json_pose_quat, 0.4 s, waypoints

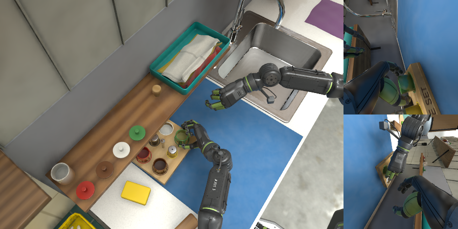R 632 -244 175, 75 3 -66, -4 100 0, 43, tips 15 18 125, 24 75 125, 6 76 125, -10 40 66, -21 39 60. L 655 -89 61, 77 32 -55, -42 91 -6, 67, tips 15 -6 124, 24 -87 126, 6 -88 126, -10 -41 63, -22 -39 57. Base. Camera 427 283 1038, 29 -38 -88, -79 -61 0
{"right": {"position": [0.632, -0.244, 0.175], "rotation": [0.413, -0.018, 0.911, 0.009], "gripper": 0.043, "thumb": [0.015, 0.018, 0.125], "index": [0.024, 0.075, 0.125], "middle": [0.006, 0.076, 0.125], "ring": [-0.010, 0.040, 0.066], "little": [-0.021, 0.039, 0.060]}, "left": {"position": [0.655, -0.089, 0.061], "rotation": [0.468, -0.202, 0.857, 0.077], "gripper": 0.067, "thumb": [0.015, -0.006, 0.124], "index": [0.024, -0.087, 0.126], "middle": [0.006, -0.088, 0.126], "ring": [-0.010, -0.041, 0.063], "little": [-0.022, -0.039, 0.057]}, "base": [0.000, 0.000, 0.000]}

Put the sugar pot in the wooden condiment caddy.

{"right": {"ring": [-0.010, 0.040, 0.065]}, "left": {"position": [0.643, -0.086, 0.102], "rotation": [0.468, -0.202, 0.857, 0.078], "thumb": [0.015, -0.005, 0.124], "ring": [-0.010, -0.041, 0.065], "little": [-0.022, -0.039, 0.059]}}
